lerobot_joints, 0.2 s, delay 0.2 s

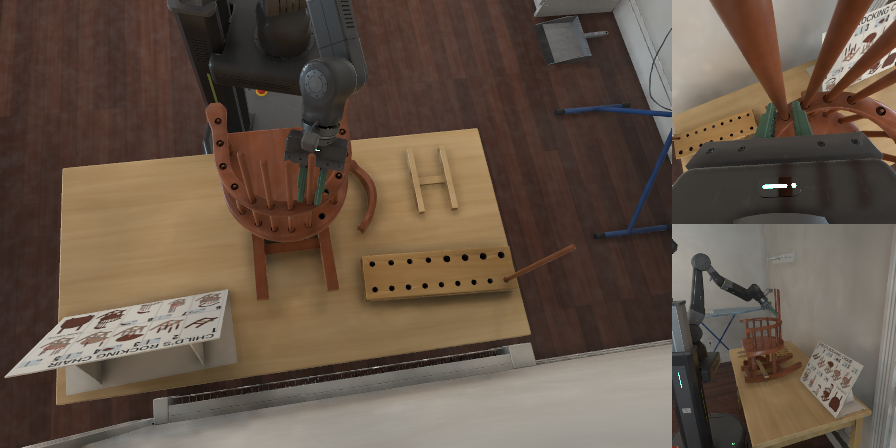R joints 63 23 98 -43 28 62, 201 -552 431, -3 -66 -75, -100 5 0, 22. Torso joints 452. Base. Camera 231 -891 1303, 3 32 -95, 99 12 7
{"j1.pos": 63.5, "j2.pos": 22.7, "j3.pos": 98.1, "j4.pos": -42.9, "j5.pos": 28.2, "j6.pos": 62.4, "grip.pos": 20, "t1.pos": 452.3, "forward.pos": 0.0, "left.pos": 0.0, "turn_left.pos": 0.0}

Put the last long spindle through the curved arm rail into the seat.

{"j1.pos": 62.7, "j2.pos": 21.3, "j3.pos": 100.2, "j4.pos": -44.3, "j5.pos": 28.3, "j6.pos": 64.4, "grip.pos": 20, "t1.pos": 452.4, "forward.pos": 0.0, "left.pos": 0.0, "turn_left.pos": 0.0}
